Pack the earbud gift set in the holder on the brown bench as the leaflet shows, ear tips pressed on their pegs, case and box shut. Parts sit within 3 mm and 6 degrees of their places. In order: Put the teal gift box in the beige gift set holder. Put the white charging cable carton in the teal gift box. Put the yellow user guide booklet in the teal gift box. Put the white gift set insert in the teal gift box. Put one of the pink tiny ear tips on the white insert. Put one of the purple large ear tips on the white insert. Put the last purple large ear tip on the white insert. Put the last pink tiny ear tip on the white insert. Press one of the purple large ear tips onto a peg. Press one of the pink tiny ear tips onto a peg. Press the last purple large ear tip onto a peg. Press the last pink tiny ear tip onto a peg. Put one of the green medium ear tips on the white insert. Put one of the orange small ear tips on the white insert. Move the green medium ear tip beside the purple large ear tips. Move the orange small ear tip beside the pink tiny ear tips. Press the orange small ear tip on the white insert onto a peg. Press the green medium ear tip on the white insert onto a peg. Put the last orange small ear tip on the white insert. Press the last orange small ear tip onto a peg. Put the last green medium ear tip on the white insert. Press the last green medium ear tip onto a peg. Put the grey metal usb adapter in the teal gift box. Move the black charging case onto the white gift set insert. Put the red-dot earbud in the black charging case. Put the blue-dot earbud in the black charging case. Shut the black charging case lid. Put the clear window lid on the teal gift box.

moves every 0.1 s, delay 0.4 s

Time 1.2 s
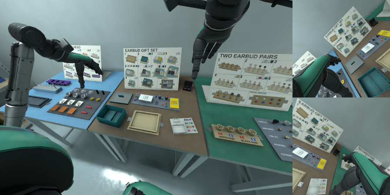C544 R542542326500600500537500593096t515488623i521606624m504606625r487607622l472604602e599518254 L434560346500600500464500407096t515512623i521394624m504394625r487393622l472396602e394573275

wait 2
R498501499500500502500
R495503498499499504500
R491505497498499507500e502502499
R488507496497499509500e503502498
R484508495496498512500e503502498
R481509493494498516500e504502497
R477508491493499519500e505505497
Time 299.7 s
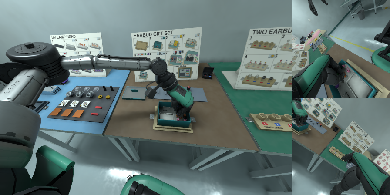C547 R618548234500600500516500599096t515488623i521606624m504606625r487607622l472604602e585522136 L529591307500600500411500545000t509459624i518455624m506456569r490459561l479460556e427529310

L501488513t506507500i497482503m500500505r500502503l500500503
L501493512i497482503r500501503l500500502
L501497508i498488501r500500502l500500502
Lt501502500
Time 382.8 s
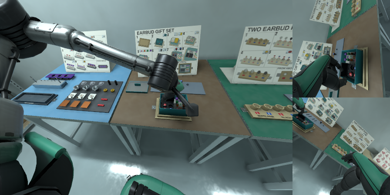C547 R618548234500600500516500599096t515488623i521606624m504606625r487607622l472604602e586522136 L517580320474593526421495439012t515472625i515434626m507456574r490460566l479461559e430506305

L518500529500503500500
L522499538501504500500e517502504
L526499543501504500500
L528498546501504499500
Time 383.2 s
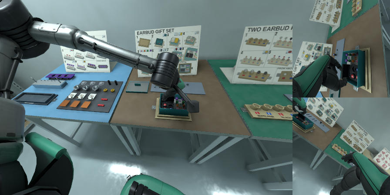C547 R618548234500600500516500599096t515488623i521606624m504606625r487607622l472604602e586522136 L520580325474593527420494441016t515475625i515432626m507456574r490460566l479461560e432507306

L528499546500504499500
L527499547500504499500e527510506
L527499547501504499500e529512504
L528500546501504499500e531515503
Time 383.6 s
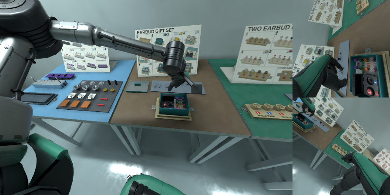C547 R618548234500600500517500599096t515488623i521606624m504606625r487607622l472604602e585522136 L530579341475593528417494445016t515475625i515432626m507456574r490460566l479461560e440509308

L527502544501504499500e534518502
L521512534501504499500
L513520523
L506523511
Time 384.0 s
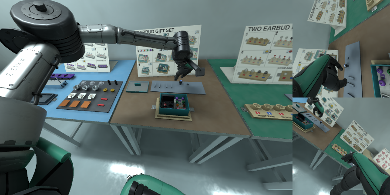C547 R618548234500600500517500599096t515488623i521606624m504606625r487607622l472604602e585522136 L542579360476593529414494450016t515475625i515432626m507456574r490460566l479461560e453515310

L502517504
L500509500
L500503499
hold
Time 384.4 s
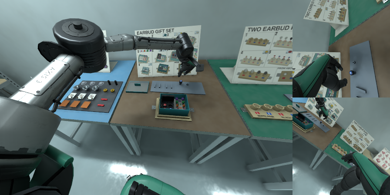C547 R618548234500600500516500599096t515488623i521606624m504606625r487607622l472604602e585522136 L548586371478593530412494453016t515475625i515432626m507456574r490460566l479461560e462523311

hold
hold
hold
hold
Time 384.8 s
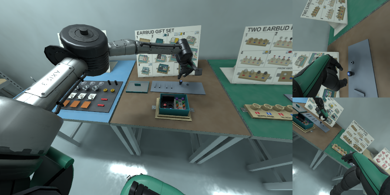C547 R618548234500600500517500599096t515488623i521606624m504606625r487607622l472604602e585522136 L548588371478593531412495453016t515475625i515432626m507456574r490460566l479461560e462524311

L500504500
L500509500
L500514500
L500516500
L500514500
L500510500
L500506500
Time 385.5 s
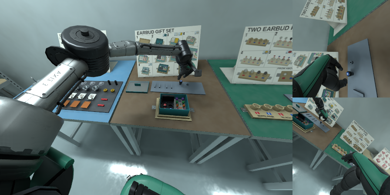C547 R618548234500600500516500599096t515488623i521606624m504606625r487607622l472604602e586522136 L548590371478593531412495453016t515475625i515432626m507456574r490460566l479461560e462525311

hold
hold
hold
Lt500493500i500507500
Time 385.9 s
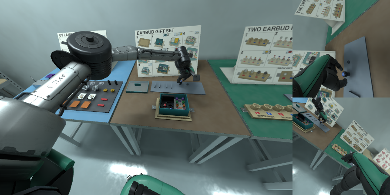C547 R618548234500600500516500599096t515488623i521606624m504606625r487607622l472604602e586522136 L548596371478593531412495453016t515475625i515432626m507456574r490460566l479461560e463528311

Lt500488500
Lt500494500i501508500
Lt500495500i501507500
Lt501497499i501507498r500500499
Lt501495498m500500497r500500497l500500498
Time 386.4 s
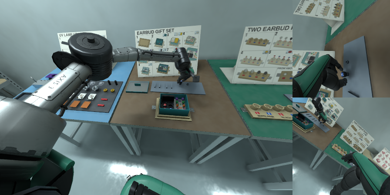C547 R618548234500600500517500599096t515488623i521606624m504606625r487607622l472604602e586522136 L548596371478593531412495453011t515472625i515435626m507456574r490460566l479461560e463528311

hold
Lm500500497r500500497l500500497
Lm500500497r500499498
hold
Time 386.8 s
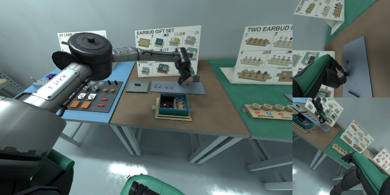C547 R618548234500600500517500599096t515488623i521606624m504606625r487607622l472604602e586522136 L548596371478593531412495453006t515469625i515439626m507456573r490460565l479461559e463528311

Lr500499499l500499499
L500497500e500495499
L500491500
L500485499
L499481500
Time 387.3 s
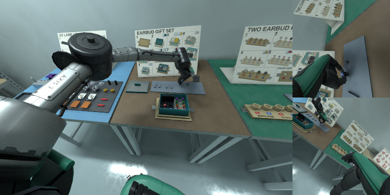C547 R618548234500600500517500599096t515488623i521606624m504606625r487607622l472604602e586522136 L548596371478593531412495453006t515469624i515439626m507456569r490459562l479461556e463528311

L499473500
L499464498
L494463488500499500500e488477498
L486471471500498500500e476471497
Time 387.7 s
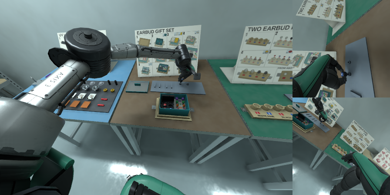C547 R618548234500600500516500599096t515488623i521606624m504606625r487607622l472604602e585522136 L548591371478593531412495453006t515469624i515439626m507456569r490459561l478460555e463525311

L479483457500496500500
L475493449499495501500
L474498447499495501500
L474500446499495501500e473484494
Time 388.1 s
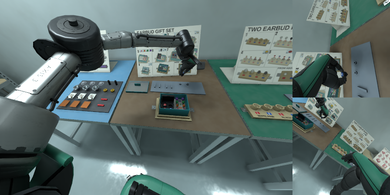C547 R618548234500600500517500599096t515488623i521606624m504606625r487607622l472604602e585522136 L545578366478593531413496452006t515469624i515439626m507456569r490459561l478460555e457516310

L474501446499495501500e476484493
L474500446499495501500e479486493
L475503450499496501500e483493495
L478506457499496501500e489495496
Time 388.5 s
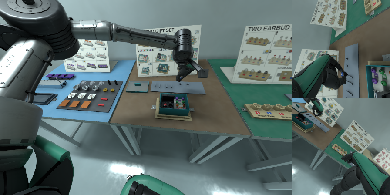C547 R618548234500600500516500599096t515488623i521606624m504606625r487607622l472604602e586522136 L537576347476593530416496447006t515469624i515439626m507456569r490459561l478460555e447510309

L485512469499497501500
L493515484
L498514494
L500508499
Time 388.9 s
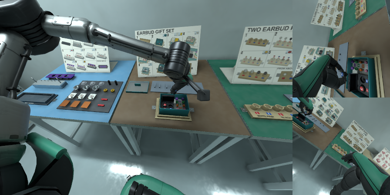C547 R618548234500600500516500599096t515488623i521606624m504606625r487607622l472604602e586522136 L526577325475593528419496441006t515469624i515439626m507456569r490459561l478460555e437505306

hold
hold
hold
hold
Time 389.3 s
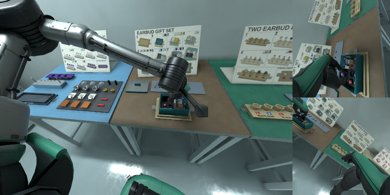C547 R618548234500600500516500599096t515488623i521606624m504606625r487607622l472604602e585522136 L524582320474593527420495440006t515469624i515439626m507456569r490459561l478460555e437506307

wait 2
L499505499
L499510498
L499513498
L500513499
L500511500
L500510500
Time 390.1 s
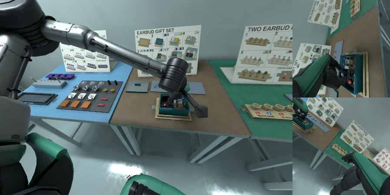C547 R618548234500600500517500599096t515488623i521606624m504606625r487607622l472604602e586522136 L523583320474593527420495440006t515469624i515439626m507456569r490459561l478460555e438507307

L500508500e503502501
L500507500e504499500
Le502499500
hold
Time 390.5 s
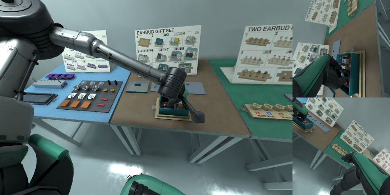C547 R618548234500600500516500599096t515488623i521606624m504606625r487607622l472604602e585522136 L523588320474593527420495440006t515469624i515439626m507456569r490459561l478460555e439510308

hold
hold
Lt501497499i500502499
Lt501500500i500500501
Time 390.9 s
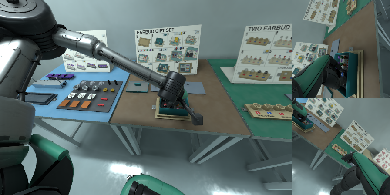C547 R618548234500600500517500599096t515488623i521606624m504606625r487607622l472604602e586522136 L524591320474593527420495440006t515469624i515439626m507456569r490459561l478460555e440509308

Lt500501500i500499500
Lt500502500i500498500
Lt500502500i500497500
Lt500503500i500496500
Lt500502500i499495500
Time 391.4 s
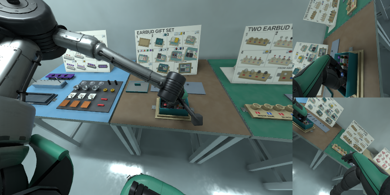C547 R618548234500600500516500599096t515488623i521606624m504606625r487607622l472604602e586522136 L524590320474593527420495440007t515470624i515439626m507456569r490459561l478460555e440509308

Lt500500499i499495500
Lt500499500i499495500
L500500500
Li499496501
